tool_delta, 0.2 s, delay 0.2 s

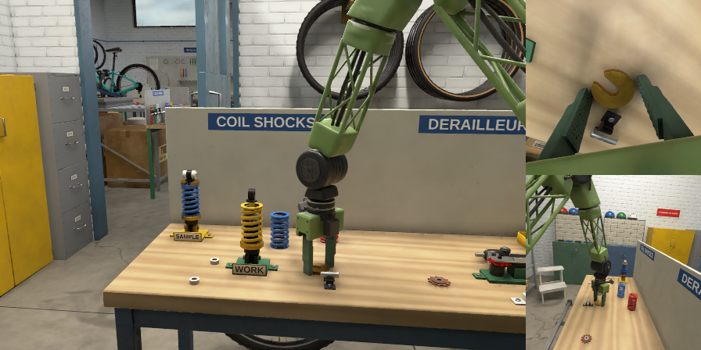R 133 423 923, 0 100 0, 78 0 62, 61. Base. Camera 429, 0 21 98, 100 0 0

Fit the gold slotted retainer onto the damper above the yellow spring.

R500500500500500500482 B500500500
